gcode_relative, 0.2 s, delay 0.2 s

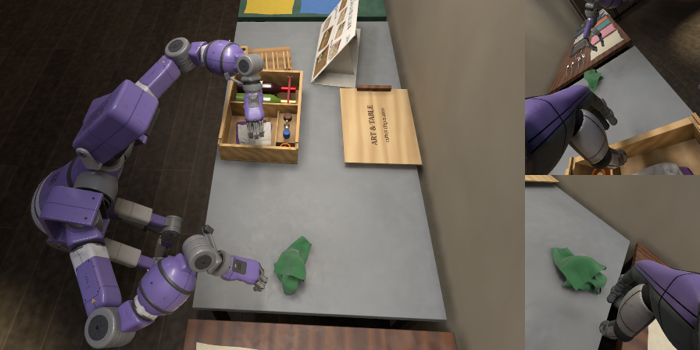R 563 -285 133, 0 -1 -100, 100 0 0, 30, tips 15 24 124, 21 69 125, 4 69 125, -12 70 122. L 521 238 166, 0 0 -100, -20 98 0, 42, tips 15 -19 124, 21 -75 126, 4 -75 125, -13 -76 122. Base. Camera 682 -651 1202, -9 56 -83, 100 9 -4

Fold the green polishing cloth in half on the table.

T1 G91 G1 X-7.2 Y9.8 Z-0.3 A0.0 B0.0 C0.0 S30.0
T2 G91 G1 X0.0 Y0.0 Z0.0 A0.0 B0.0 C0.0 S41.5
M100 (base) 7.1 -9.0 0.0
